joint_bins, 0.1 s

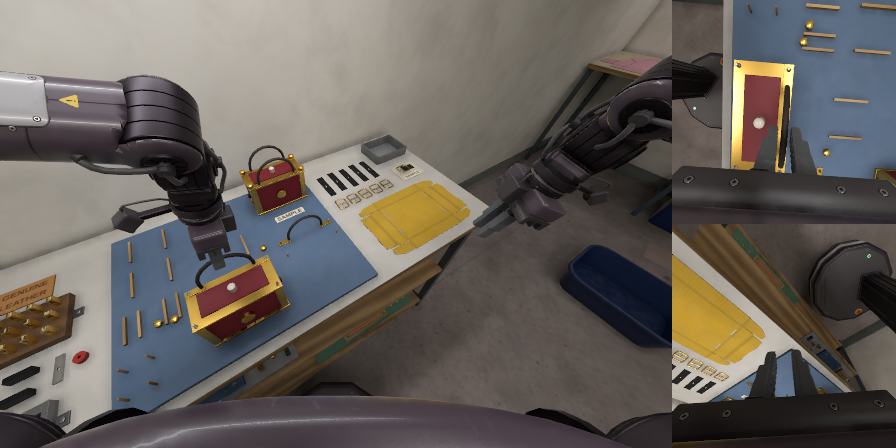R joints 141 71 -131 109 -79 32 43, 436 -302 215, 3 34 -94, -100 9 0, 17. L joints 144 41 -134 126 -76 32 102, 371 230 195, -10 14 -98, 85 52 -1, 14. Torso joints 740. Base. Head 0 50. Camera 132 -1 587, 64 0 -77, 0 -100 0

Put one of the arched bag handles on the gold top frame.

128 128 128 128 128 128 128 39 128 128 128 128 128 128 128 50 128 128 128 128 128 128
